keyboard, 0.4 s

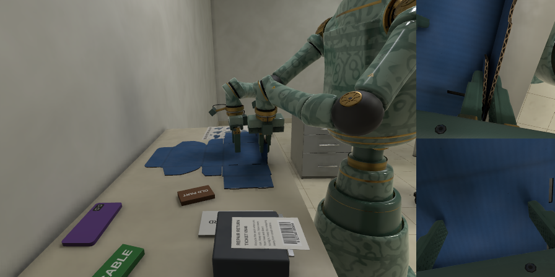R 87 321 909, 0 100 0, 1 0 100, 100. L 172 305 798, 1 98 20, 100 0 -6, 9. Base. Camera 349, -2 30 95, 100 7 0

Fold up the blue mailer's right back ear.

R> a19 r16 w42 k8 e3 j1 L> d17 r1 s1 x5
